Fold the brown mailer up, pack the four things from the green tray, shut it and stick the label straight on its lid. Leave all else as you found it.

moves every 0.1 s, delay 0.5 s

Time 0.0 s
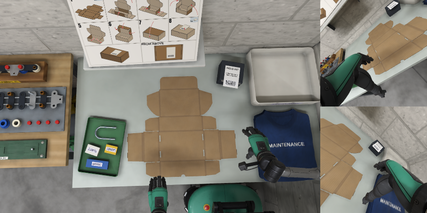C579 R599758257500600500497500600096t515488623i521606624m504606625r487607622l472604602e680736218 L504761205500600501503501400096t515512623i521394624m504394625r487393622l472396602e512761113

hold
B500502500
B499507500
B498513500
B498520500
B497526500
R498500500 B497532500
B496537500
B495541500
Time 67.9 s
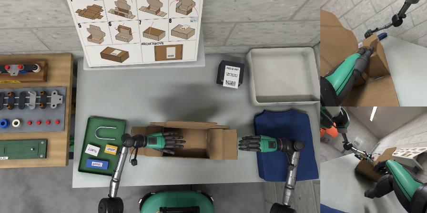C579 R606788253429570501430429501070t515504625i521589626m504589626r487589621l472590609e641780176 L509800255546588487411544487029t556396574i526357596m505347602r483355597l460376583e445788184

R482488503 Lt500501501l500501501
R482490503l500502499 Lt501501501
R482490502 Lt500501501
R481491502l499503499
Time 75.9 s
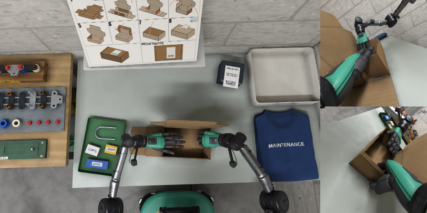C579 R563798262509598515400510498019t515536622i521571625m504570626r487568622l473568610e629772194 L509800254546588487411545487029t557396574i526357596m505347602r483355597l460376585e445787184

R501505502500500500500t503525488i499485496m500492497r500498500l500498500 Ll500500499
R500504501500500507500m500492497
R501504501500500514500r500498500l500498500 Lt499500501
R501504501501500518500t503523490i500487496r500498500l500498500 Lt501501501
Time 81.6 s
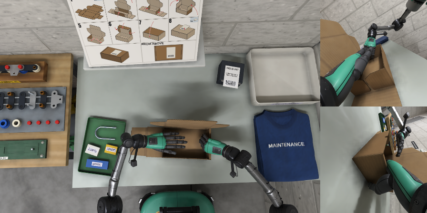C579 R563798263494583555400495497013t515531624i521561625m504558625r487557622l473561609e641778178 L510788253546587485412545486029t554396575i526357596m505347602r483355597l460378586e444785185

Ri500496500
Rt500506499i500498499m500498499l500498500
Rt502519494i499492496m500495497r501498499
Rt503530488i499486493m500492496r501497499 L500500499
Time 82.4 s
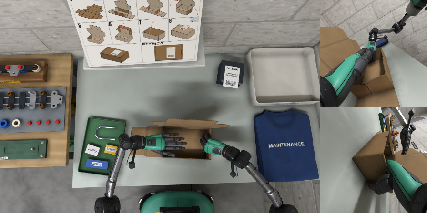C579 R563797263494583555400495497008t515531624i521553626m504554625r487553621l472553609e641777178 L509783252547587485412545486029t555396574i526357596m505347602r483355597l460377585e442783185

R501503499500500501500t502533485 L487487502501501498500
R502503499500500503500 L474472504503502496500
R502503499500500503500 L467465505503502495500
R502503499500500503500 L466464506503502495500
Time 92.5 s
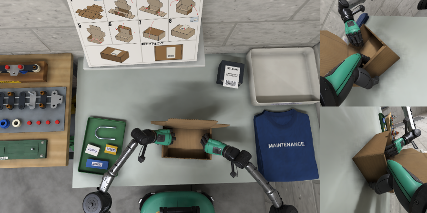C579 R563798263494583555400495497003t514533624i517551624m505551625r488552621l473553608e641778178 L507798265505599516401503512026t515471623i521429625m504430625r487434622l472433609e436758195

L495505502500499508500t501483494i500516496m500508498l500501500
L494505503500499500500t501483494i500517496
L493505503499499493500t501482494i500518496m501508498r501503499l500502500
L493505502499500488500t501482494m501508498
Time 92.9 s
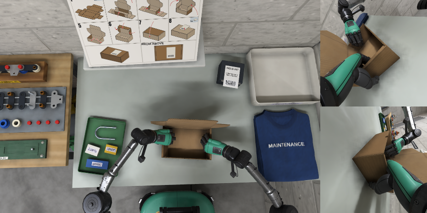C579 R563798263494583555400495497003t514533624i517551624m505551625r488552621l473553608e641778178 L507798265503599516401501512025t516470623i521429626m504431625r487434622l472434609e437757195

L495504502499500487500t502482494i500517496m500508498r501503499
L497503502499500490500t502483493i499516495m500508497l500502500
L499502502499500494500t503482493i499516495m500508497r500501500l500502500
Lt503482493i499515495r500501500l500502500
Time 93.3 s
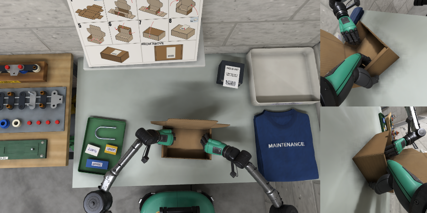C579 R563798263494583555400495497003t514533624i517552624m505552625r488552621l473553609e641778178 L506797265494598517401492512021t516467623i521430625m504432625r487435621l472435609e438754197

Lt504483493m500505499l500502500
Lt504481492i500514495m500505499r500501500l500502500
Rt502517494i502492497m500496498r500499500 L502501501504500501500t503482492
Rt500499500i500499500m500499500r500499500 L503502500511499503500t503484494i499513496l500502500
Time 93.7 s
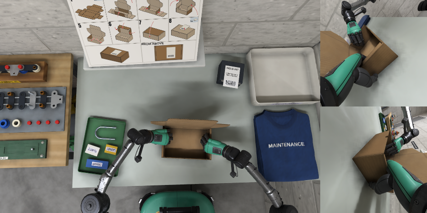C579 R563798263494583555400495497003t514533624i517551624m505551625r488552621l473553608e641778178 L504798265510598516401508512009t515461621i521437625m504437624r488438620l472437609e434759194

Ri499501500m500501500r500501500l500501500 L503502500514499502500t502485494i499512496
Rt500499500i499502500m500502500r500502500l500502500 L502503500513499500500t502485494i499511496
Rt501500500i499503500m500503500r500503500l500503500 L501504501511499499500t502485494i499510497m500503499
Rt501499500i500503500m500503500r500504500l500504500 L501504501510500498500t502485494i499509497
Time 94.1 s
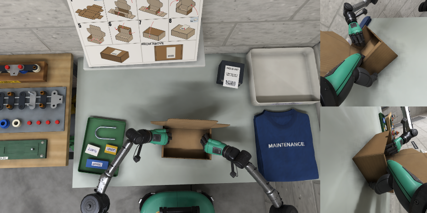C579 R563798263494583555400495497003t514533624i517551624m505551625r488552621l473553608e641777178 L504798266512598516401510512004t515459621i521440624m504440624r488438620l472439609e434759193

Rt501494500i500510501m500507499r500511500l499509500 L501505502512500498500t502486494
Rt502490500i502512501m500512501r500509500l499513501 L501506502516499498500t502484494i499510497m500504499l501501500e487502484
Rt501493500i501512501m500510500r500510500l500511501 L501508501514499498500e488502485
Rt501499500i501508500m500509500r500508501l500509500 L501512500508500498500t499483494i499509497
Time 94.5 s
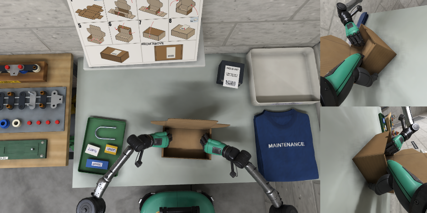C579 R563798263494584554400494497008t513530624i517552624m505552625r488553621l473554608e641778178 L504798266509594533401505512004t515460622i522441624m504441624r488439620l472441609e429759189

Rt500503500i502504500 L501515500l500501500
Rl500503500 L501516501
L501516501t499491497i500504498m500501499
Ri501501500 Lt501500500i501500500m501500500l501500500
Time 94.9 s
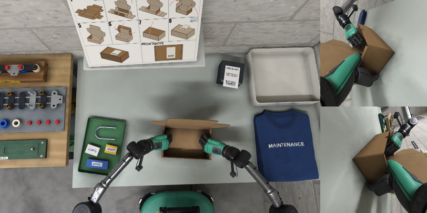C579 R563798262494584554400494497021t514524624i518561625m505560625r488562621l472563609e641778178 L505797266509586550401504511005t518461622i521442624m504442624r488439620l472441609e425760184

L500516501t501501500i500499500m500499500r500499500l500499500
Lt501501500i500498500m500498500r500498500l500497500
Lt500501499i500497500m499497500r500497500l500496500
Lt500501499i500496500m500496500r500496500l500496500
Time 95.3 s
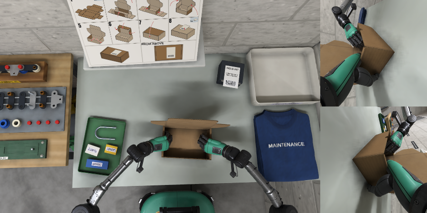C579 R563798262494584554400494497030t515524624i520569625m505569625r488570622l472571609e641778178 L505797266509584553401505510004t519462623i521443624m504442624r488439620l472442609e424760183

Lt498508500i500491501m500492501r500492501l500489500
Lt497511501i500491501m500492501l500491500
Ri501500500 Lt497509501r499497501l500492500
Ri501500501 Li500495501
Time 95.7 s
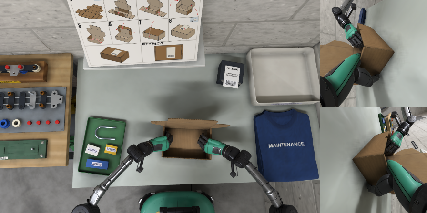C579 R563798262493584554400494497030t515524624i521569625m505569625r488570622l472572609e641778178 L505797266510584553401505510008t519465623i521442624m504441624r488438620l473441609e424760183

L499516500
L499518500i500497500
R501511502502500499500 Lt499500500i500497500
hold
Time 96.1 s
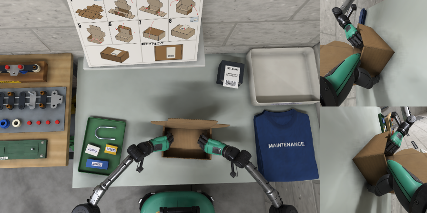C579 R563798262493584554400494497030t515524624i521569625m505569625r488570622l472572609e641778178 L505797266510584553401506511022t518471623i521434625m504434625r488431621l473431609e424760183

L498518501
Li500498501
hold
R500508502 L499512501
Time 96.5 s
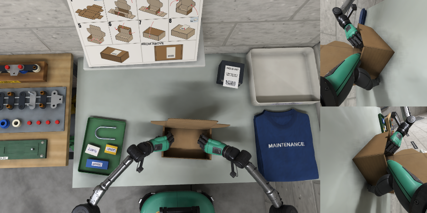C579 R563798262493584554400494497030t515524624i521569626m505569625r488570622l472572609e641778178 L505797266511584553401506511030t516476624i521431625m504431625r487431622l472428609e424760183

R500500502 L500501501
R500488501 L500487499504501500500
R500473498 L500471497i500501500
R500460494i499500499 L500459493
R499456491 L500456491i500502499e495482499
R500461493 L499461493
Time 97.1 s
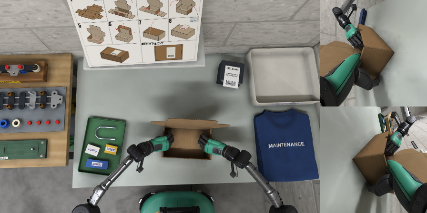C579 R563798262494584554400494497030t515524624i521569626m505569625r488570622l472572609e641778178 L505797266510584553401506511031t515476624i521430625m504431625r487431622l472428609e424760183

R500472496 L499471496i500501500
R500483499 L500484499
L500494500
hold
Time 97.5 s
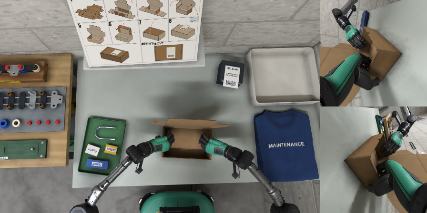C579 R563788262494583555400495497030t515524624i522569626m505569625r488570622l472572609e642775180 L505787265511583555401505512031t515476624i521429626m504431625r487431622l472428609e423757182

hold
hold
hold
R500500499
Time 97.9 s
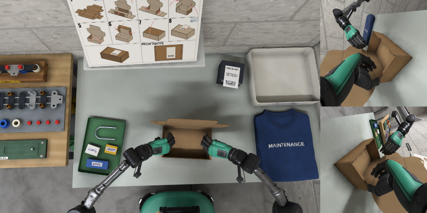C579 R563774260494583556400495497030t515524624i521569625m505569625r488570622l472572609e642770183 L505773263511582556401505512030t515476624i521431625m504431625r487431622l472428609e422752182

R499500498
R499500498
hold
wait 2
Lt500502501i500497501m500501499
